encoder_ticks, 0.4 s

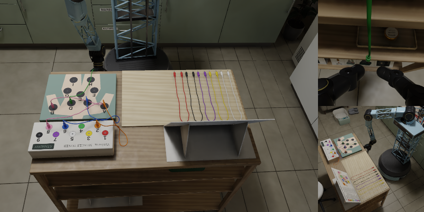R joints 49 101 1 95 -31 -49 75, 490 -315 531, 59 -7 -80, -12 -99 0, 20, tips 0 -23 176, 30 122 159, 0 20 178, -30 124 157. Torso joints 704. Base. Camera 1691 -246 1970, -58 16 -80, 19 98 6
2606,3194,2057,3131,1692,1490,2903,20,0,-23,176,30,122,159,0,20,178,-30,124,157,704,0,0,2048

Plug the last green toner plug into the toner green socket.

2614,3200,2059,3128,1678,1477,2907,20,0,-23,176,30,126,156,0,20,178,-30,125,157,704,0,0,2048
